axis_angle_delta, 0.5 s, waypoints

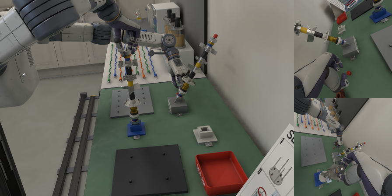R 474 17 324, 0 0 -100, 71 70 0, 22, tips 14 28 124, 24 66 125, 6 63 125, -10 43 56, -22 41 51. L 688 282 42, 0 0 -100, -34 94 0, 9, tips 17 -30 107, 18 -64 108, 7 -43 74, -10 -40 66, -21 -39 59. Camera 491 -976 612, 3 90 -43, 99 -8 -9

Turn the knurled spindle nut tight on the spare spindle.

right position: 0.0 0.1 -0.1; rotation: 0.01 0.00 -1.00 59.2; gripper: 0.7; thumb: 0.3 1.5 -0.4; index: -0.2 -0.8 -0.2; middle: 0.0 -0.6 -0.2; ring: -0.1 0.1 0.0; little: 0.0 0.0 0.0
left position: 0.0 0.0 0.0; gripper: 0.9; thumb: 0.0 0.0 0.0; index: 0.0 0.0 0.0; middle: 0.0 0.0 0.0; ring: 0.0 0.0 -0.1; little: 0.0 0.1 0.1
